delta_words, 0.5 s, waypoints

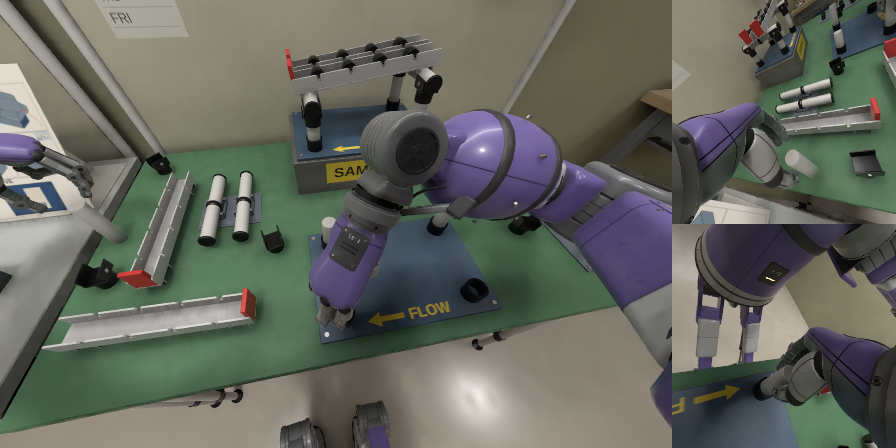R 14 329 111, -3 100 2, -55 0 -83, 21, tips 15 28 124, 23 64 125, 6 64 126, -10 43 56. L -482 282 277, 0 100 0, -75 0 -67, 48, tips 15 -15 124, 24 -78 126, 6 -78 125, -10 -40 66. Base. Head -11 52. Camera 1276, 0 79 61, 100 0 0

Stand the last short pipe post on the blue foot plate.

R down 12 close 15t501514496i499495498m500493497r500499500 L right 0 close 1t500499500m500500500r500500500 E500500
